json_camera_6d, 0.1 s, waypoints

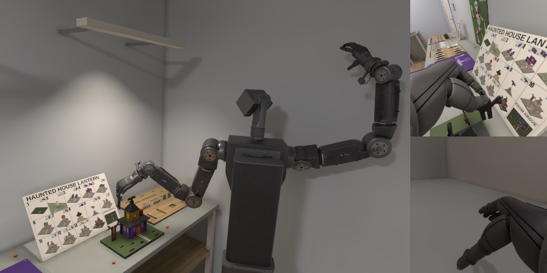R 629 -351 1135, -16 -16 97, -40 -89 -21, 81, tips 13 -10 103, 18 89 104, 3 90 105, -11 90 102, -24 88 86. L -447 285 1320, -51 73 45, 64 -4 77, 0, tips 13 -31 104, 14 -43 105, 6 -37 56, -8 -35 50, -18 -34 45. Base. Camera 818, 6 -98 -21
{"right": {"position": [0.629, -0.351, 1.135], "rotation": [-0.901, 0.426, -0.083, -0.402, -0.891, -0.212], "gripper": 0.081, "thumb": [0.013, -0.010, 0.103], "index": [0.018, 0.089, 0.104], "middle": [0.003, 0.090, 0.105], "ring": [-0.011, 0.090, 0.102], "little": [-0.024, 0.088, 0.086]}, "left": {"position": [-0.447, 0.285, 1.320], "rotation": [-0.582, -0.679, 0.448, 0.637, -0.037, 0.770], "gripper": 0.000, "thumb": [0.013, -0.031, 0.104], "index": [0.014, -0.043, 0.105], "middle": [0.006, -0.037, 0.056], "ring": [-0.008, -0.035, 0.050], "little": [-0.018, -0.034, 0.045]}, "base": [0.000, 0.000, 0.000]}

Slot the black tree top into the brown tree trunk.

{"right": {"position": [0.628, -0.351, 1.135], "rotation": [-0.902, 0.423, -0.087, -0.399, -0.893, -0.207], "gripper": 0.081, "thumb": [0.013, -0.010, 0.103], "index": [0.018, 0.089, 0.104], "middle": [0.003, 0.090, 0.105], "ring": [-0.011, 0.090, 0.102], "little": [-0.024, 0.088, 0.086]}, "left": {"position": [-0.448, 0.309, 1.257], "rotation": [-0.616, -0.670, 0.415, 0.596, -0.052, 0.801], "gripper": 0.000, "thumb": [0.014, -0.037, 0.103], "index": [0.015, -0.038, 0.104], "middle": [0.006, -0.037, 0.056], "ring": [-0.008, -0.035, 0.049], "little": [-0.018, -0.034, 0.045]}, "base": [0.000, 0.000, 0.000]}
